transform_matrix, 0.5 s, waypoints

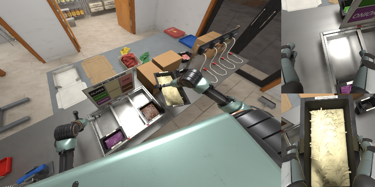R 455 -365 1158, 51 -8 -85, -15 -99 0, 126, tips 0 -82 141, 12 81 141, -12 83 140. L 440 265 1039, 54 0 -84, 1 -100 1, 126, tips 0 89 136, 12 -88 137, -12 -88 138. Base. Camera 120 -24 1689, 53 -17 -83, -31 -95 0
right matrix: 0.844 -0.149 0.514 0.455 -0.129 -0.989 -0.076 -0.365 0.520 -0.002 -0.854 1.158; gripper: 0.126; thumb: 0.000 -0.082 0.141; index: 0.012 0.081 0.141; middle: -0.012 0.083 0.140
left matrix: 0.842 0.010 0.540 0.440 0.013 -1.000 -0.002 0.265 0.540 0.009 -0.842 1.039; gripper: 0.126; thumb: 0.000 0.089 0.136; index: 0.012 -0.088 0.137; middle: -0.012 -0.088 0.138
base: 0.000 0.000 0.000

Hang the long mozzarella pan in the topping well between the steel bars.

right matrix: 0.851 -0.094 0.516 0.456 -0.081 -0.996 -0.048 -0.348 0.518 -0.001 -0.855 1.166; thumb: 0.000 -0.059 0.149; index: 0.012 0.063 0.148; middle: -0.012 0.064 0.147
left matrix: 0.842 0.009 0.540 0.440 0.013 -1.000 -0.003 0.265 0.540 0.010 -0.842 1.038; thumb: 0.000 0.090 0.136; index: 0.012 -0.088 0.138; middle: -0.012 -0.089 0.138
